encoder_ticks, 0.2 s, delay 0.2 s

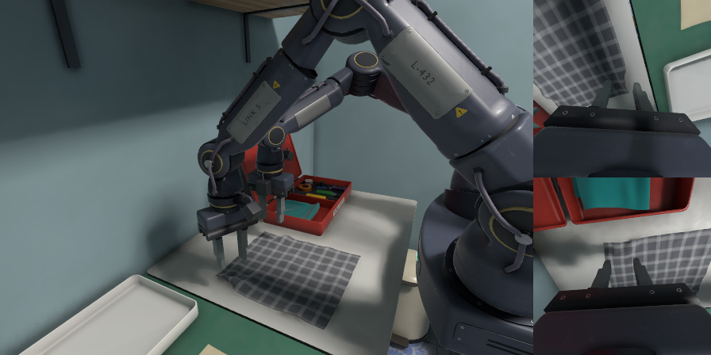R joints -6 68 35 74 -56 68 -31, 528 31 77, 0 0 -100, -100 2 0, 40. L joints -20 49 -34 91 8 44 -35, 518 226 76, 0 0 -100, 45 89 0, 40. Torso joints 537. Base. Camera 190 631 451, 47 -81 -36, -87 -49 -4
1979,2818,2446,2889,1408,2818,1696,40,1815,2609,1658,3084,2137,2547,1646,40,537,0,0,2048

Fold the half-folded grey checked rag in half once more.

1981,2787,2441,2974,1405,2784,1749,40,1833,2571,1705,3143,2071,2512,1496,40,537,0,0,2048
